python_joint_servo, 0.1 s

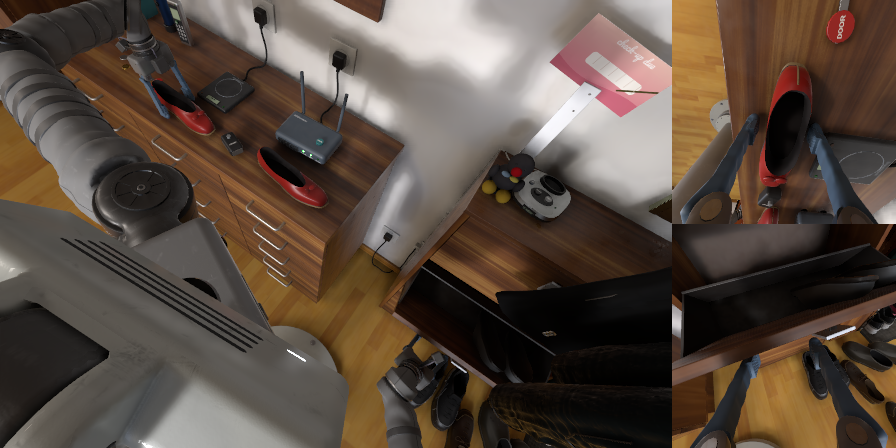R joints 11 32 -65 90 -16 -56 -85, 487 -165 588, 77 4 -63, 12 -99 8, 78. L joints 80 109 -103 65 -94 91 -145, 166 803 881, 7 -18 -98, 93 36 0, 76. Camera 108 -50 1621, 31 34 -89, 84 -54 9
right.servo_j([0.200, 0.562, -1.130, 1.572, -0.281, -0.975, -1.486])
right.gripper.move(0.078)
left.servo_j([1.397, 1.901, -1.791, 1.141, -1.644, 1.590, -2.530])
left.gripper.move(0.076)

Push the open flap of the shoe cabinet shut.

right.servo_j([0.250, 0.541, -1.111, 1.597, -0.244, -1.004, -1.518])
left.servo_j([1.388, 1.907, -1.769, 1.147, -1.655, 1.605, -2.532])
